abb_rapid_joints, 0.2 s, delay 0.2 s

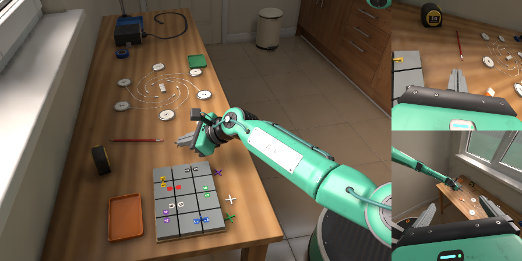R joints 54 24 -20 105 -84 87 -46, 576 -70 473, 2 90 -43, 95 12 30, 110. L joints 15 49 -30 92 9 -40 -111, 674 451 44, 81 13 -58, 31 -92 23, 2. Torso joints 740. Camera 259 910 612, 47 -59 -65, -81 -59 -5
T_ROB_R: MoveAbsJ [54.0,23.8,-20.5,104.6,-83.6,87.3,-45.9], vmax, fine, tool0;
T_ROB_R: g_MoveTo 110.0;
T_ROB_L: MoveAbsJ [14.9,48.8,-30.4,92.5,8.8,-39.9,-111.4], vmax, fine, tool0;
T_ROB_L: g_MoveTo 1.7;
Set_torso [740.2];

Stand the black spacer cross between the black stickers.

T_ROB_R: MoveAbsJ [54.0,23.8,-20.5,104.5,-83.6,87.3,-45.9], vmax, fine, tool0;
T_ROB_L: MoveAbsJ [10.9,56.1,-21.3,93.4,50.8,-38.4,-99.2], vmax, fine, tool0;
T_ROB_L: g_MoveTo 0.0;
